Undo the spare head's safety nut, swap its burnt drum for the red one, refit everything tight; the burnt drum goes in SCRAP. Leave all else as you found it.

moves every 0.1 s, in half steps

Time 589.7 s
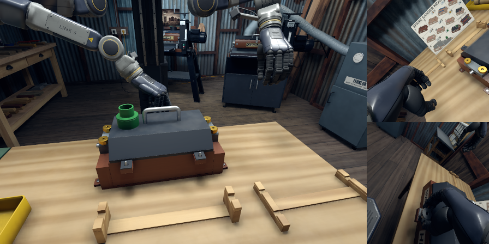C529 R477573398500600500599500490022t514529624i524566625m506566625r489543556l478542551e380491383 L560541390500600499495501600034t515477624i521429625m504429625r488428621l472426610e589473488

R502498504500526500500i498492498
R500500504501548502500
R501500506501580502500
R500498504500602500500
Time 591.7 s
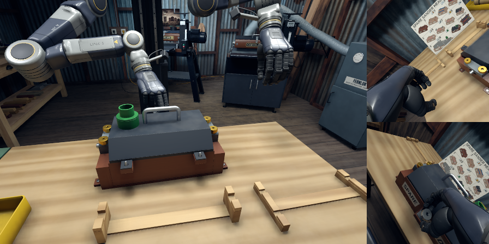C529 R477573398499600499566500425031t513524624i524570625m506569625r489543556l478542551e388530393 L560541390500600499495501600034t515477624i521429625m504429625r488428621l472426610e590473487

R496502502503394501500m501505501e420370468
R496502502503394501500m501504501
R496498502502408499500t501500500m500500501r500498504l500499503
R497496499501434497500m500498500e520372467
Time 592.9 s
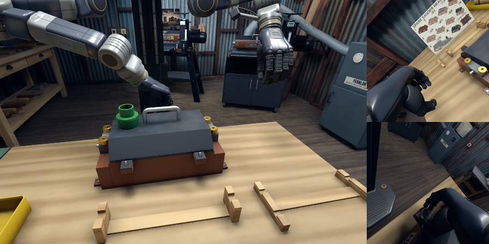C529 R477573398500600498579502561032t514524624i524570625m507571626r490541565l478539559e383500383 L560541390500600499495501600034t515477624i521429625m504429625r488428621l472426610e589473487

R501500502501404502500
R501500502501394502500e591512472
R500500500498392501500
R500500500498392501500e609490479
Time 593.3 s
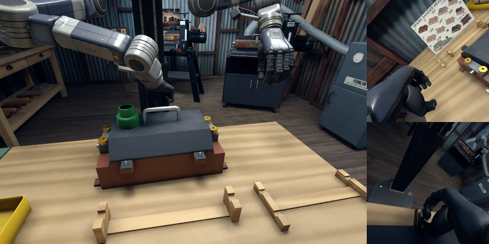C529 R478573397501600498512502599031t515524624i524570625m507571626r490540566l479539559e401504378 L560542390500600500495500600034t515477624i521429625m504429625r488428621l472426610e589473487

R499500503499392503500t501499500
R497500503498392501500e607474494
R498500501498392501500t500501501i500497500m500497500e601466500
R497500499498392501500t500504501i500495500m500494500
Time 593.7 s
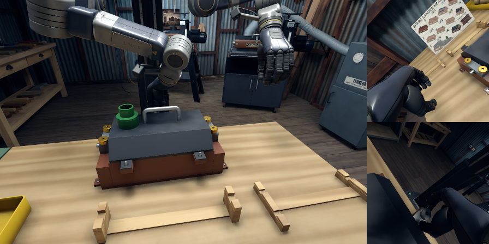C529 R478573398502600499435502576030t515524625i524569625m507569626r490540566l479539559e424499376 L560541390500600500495500600034t515477624i521429625m504429625r488428621l472426610e589473487

R498500501498392501500t500504500i500495500e577474511
R497500503498400501500t500506500i499500500
R498498501498416501500t500506500m500500499
R497498499500474500500t500503499i499496499m500497499e512492503
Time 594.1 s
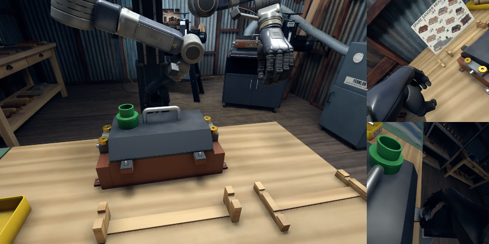C529 R478573398502600499402502520025t516529625i523569626m507567626r490540566l479539559e437495379 L560541390500600499495501600034t515477624i521429625m504429625r488428621l472426610e589473487

R497500499500542500500t500508497i499491498m499493497r500500498l500500499
R497500499500584500500t501514495i499488497m499490496r500500497l500500497e461518491
R498500501499602498500t502517495m499490496l501500497
R498500501499610498500r500500497e423520489
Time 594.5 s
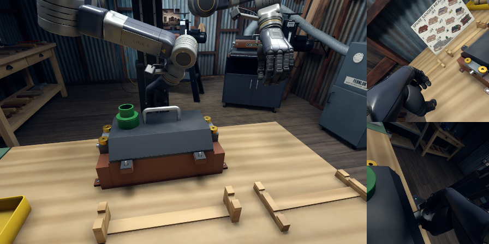C529 R478573398501600498433502575022t514529624i524566625m506565625r490540563l479539557e429498377 L560541390500600500495500600034t515477624i521429625m504429625r488428621l472426610e589473487

R496498502501610497500m500491497r500500497l501501498
R496498502501608497500l500500498e403518498
R496500502501610497500r500500497l500500498e397512505
R496500502501610497500l500500498
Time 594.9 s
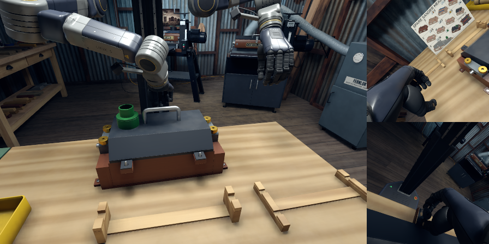C529 R478573397500600498511502599022t514529624i524566625m506565625r490540560l479540554e408501376 L560541390500600499495500600034t515477624i521429625m504429625r488428621l472426610e589473487

R496498502501608497500r500501497l500501498e395506521
R497498503499608498500
R497500503499608498500e411482527
R497498503501590497500t504517495r500501499l500501498
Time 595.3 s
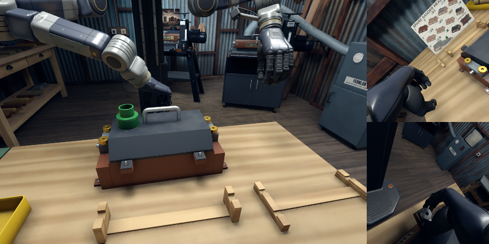C529 R477573398500600498579502561022t514529624i524566625m506565625r490541558l478541552e387500382 L560541390500600500495500600034t515477624i521429625m504429625r488428621l472426610e589473487

R497498503502568499500e465462509
R499500503500556500500e494438496
R499500503498554501500r500501499
R498500505500550500500e501468497
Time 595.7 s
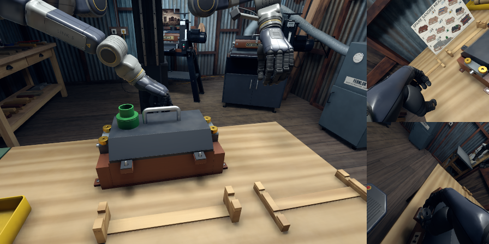C529 R477574398499600498598502522022t515529624i524566625m506565625r490542556l478541551e384488382 L560541390500600500495500600034t515477624i521429625m504429625r488428621l472426610e589473487

R497500508501548497500e473532514
R496500506501548497500
R498498505500550500500
R499500507501558502500
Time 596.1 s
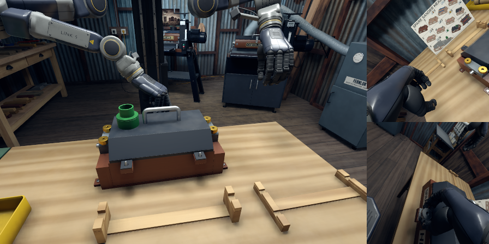C529 R477574398499600499599501485022t514529624i524566625m506565625r490542556l478542551e378499386 L560541390500600500495500600034t515477624i521429625m504429625r488428621l472426610e589473487

R501502506500580500500
R500500504500598500500
R500498504499608498500
R502498504500608500500e592618538
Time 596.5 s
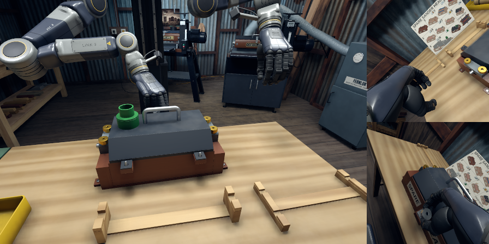C529 R477573398500600499563499423022t513529624i524566625m506565625r490542556l478541551e383529395 L560541390500600500495500600034t515477624i521429625m504429625r488428621l472426610e589473488

R502500504500598500500
R500502504501568502500t504511497i499495499m500494498
R497502503501502502500t502503500i500499500m500499500
R499502503502440504500t501499500i500501500m500501500e440448474
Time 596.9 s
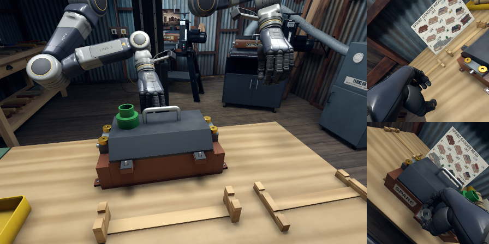C529 R477573398500600499542499409023t513527625i524566626m506565626r490542556l478542551e394540400 L560541390500600500495500600034t515477624i521429625m504429625r488428621l472426610e589473487

R499502503502408504500t500498500i500503500m500503500
R497504503502394504500t500497500i500504500m500505500e413386462
R497504503502392504500i500504500m500505500
R497502503503400501500t500498500i500501500e472352451
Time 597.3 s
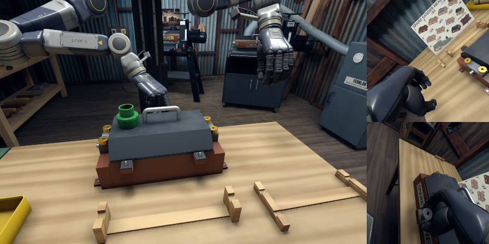C529 R477574398498600498594501465030t513525625i524570625m506570626r490542556l478542551e378517391 L560541390500600500495500600034t515477624i521429625m504429625r488428621l472426610e589473487

R498498501502422499500
R499498498502442499500t500499500m501502500r500500501l500500501
R500500500502452499500t501499500r500499502
R499498498500454500500m500500499r500498506l501498505
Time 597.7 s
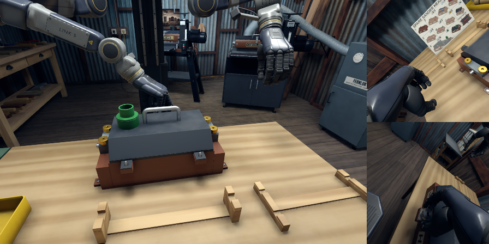C529 R477574398499600499600501509032t514524625i524570625m507571626r490542558l478541552e381492383 L560541390500600499495501600034t515477624i521429625m504429625r488428621l472426610e589473487

R499498498498452501500r500500504l500499503e522470490 Le501498497
R500500500500450500500t501500500i500501500m500499500r500499503l501498505 Le502504499
R497500503502446499500r500500502l500499504
R497498503502444499500l501499504
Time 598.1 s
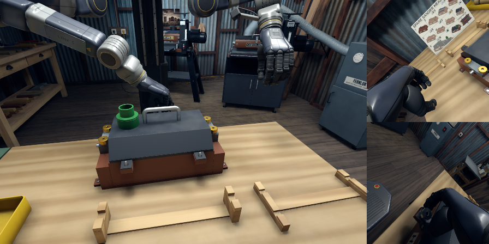C529 R477574397499600498589501546032t515523625i524570625m506570625r490541562l478539558e384492382 L560541390500600499495501600034t515477624i521429625m504429625r488428621l472426610e589474487

R499500503500432500500r500500502e527542492
R499500503498410501500r500500502
R501500502498396501500r500500502l500500501e582524476
R501500502501392502500r500500502
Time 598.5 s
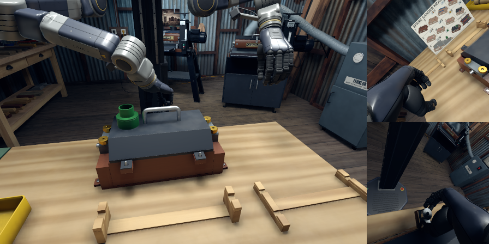C529 R477574398500600498539502592032t515524625i524571625m507570625r490541565l479539559e395500379 L560541390500600500495500600034t515477624i521429625m504429625r488428621l472426610e590473487

R501500502501390502500e609500479
R499500503498390501500
R498500501498390501500e605484494
R498500501498390501500t499498500
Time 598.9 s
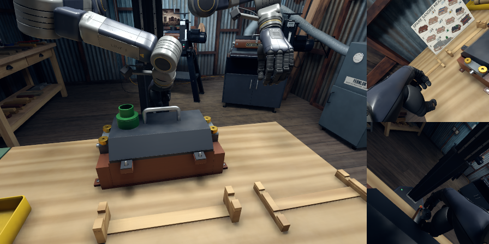C529 R478574398502600499458501591030t516525624i524571625m507570625r490540566l479539560e417499376 L560541390500600499495501600034t515477624i521429625m504429625r488428621l472426610e589474487

R500500500496392502500e594482508
R498502501496392502500e582476511
R498500501498396501500
R496498502499406503500e554478513
